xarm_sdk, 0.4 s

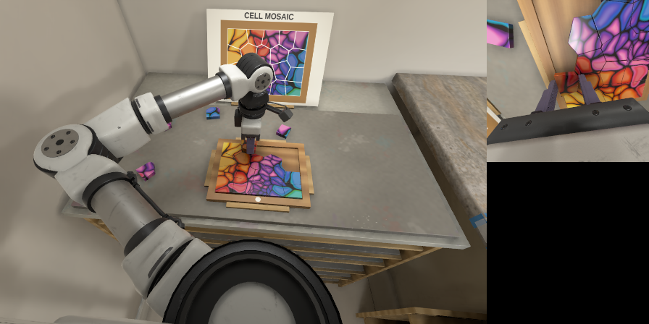R 673 24 63, 0 0 -100, -100 0 0, 42. Base. Head 5 53. Camera 244 7 544, 60 5 -80, 9 -100 0
arm.set_servo_cartesian([673.4, 23.9, 63.2, -180.0, 0.2, -89.7])
arm.set_gripper_position(322)
base.move(0.0, 0.0, 0.0)
head.move(5.2, 53.1)

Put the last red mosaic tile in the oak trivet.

arm.set_servo_cartesian([672.6, 24.7, 55.9, -180.0, 0.2, -89.7])
arm.set_gripper_position(284)
base.move(-0.1, -0.1, 0.0)
head.move(5.1, 53.0)
